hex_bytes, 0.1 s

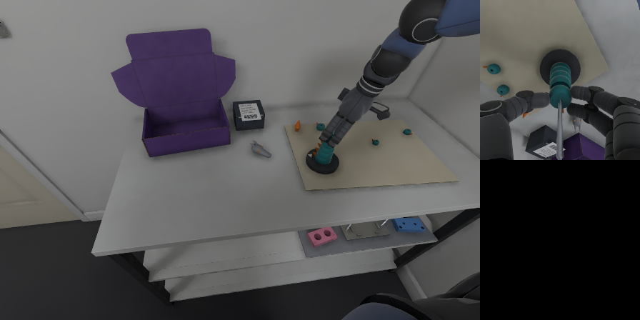R 288 462 540, -19 97 13, -60 -1 -80, 27, tips 0 -27 159, 15 24 160, -15 22 160. Base. Camera 594, 0 73 69, 100 0 0

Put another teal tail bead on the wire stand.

80B801832800800800EA9800800800800800800800800800800800800
